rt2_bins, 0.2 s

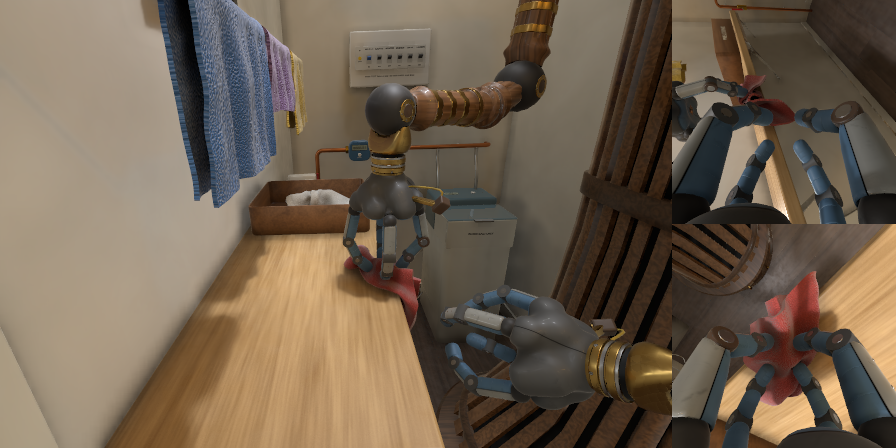R 461 48 889, 2 0 -100, 100 -2 2, 43, tips 0 -32 179, 30 0 179, 0 31 178, -33 0 178. L 353 198 847, 52 -77 -36, -70 -15 -70, 46, tips 0 33 178, 33 0 178, 0 -33 178, -33 0 178. Base. Camera 534 632 1202, 3 -93 -36, -100 -2 -3

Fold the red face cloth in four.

0 127 128 128 128 128 128 198 128 128 128 128 128 128 128 128 128 128 128 128 129 125 125 119 134 130 200 128 126 127 125 128 127 128 131 127 131 128 127 128 128 128
